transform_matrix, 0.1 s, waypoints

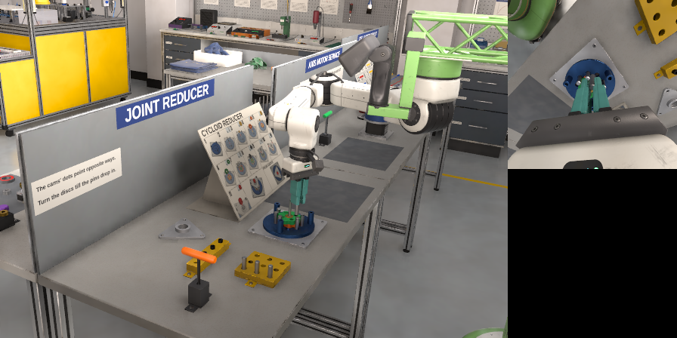R 629 123 971, 0 0 -100, 61 79 0, 10. Base. Camera 364 1418 1570, 27 -89 -36, -95 -31 4
matrix: -0.793 0.610 -0.001 0.629 0.609 0.793 0.004 0.123 0.004 0.003 -1.000 0.971; gripper: 0.010
base: 0.000 0.000 0.000

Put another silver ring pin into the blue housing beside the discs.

matrix: -0.793 0.610 -0.003 0.629 0.610 0.793 0.002 0.059 0.003 0.000 -1.000 0.959; gripper: 0.000
